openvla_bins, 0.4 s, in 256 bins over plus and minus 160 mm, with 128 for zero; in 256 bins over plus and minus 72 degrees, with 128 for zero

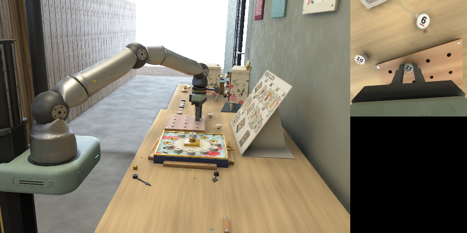R 111 6 1517, -2 96 27, -31 25 -92, 25. Base. Camera 453, 3 -96 -28

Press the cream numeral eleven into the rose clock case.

130 115 114 128 125 127 0 128 128 128
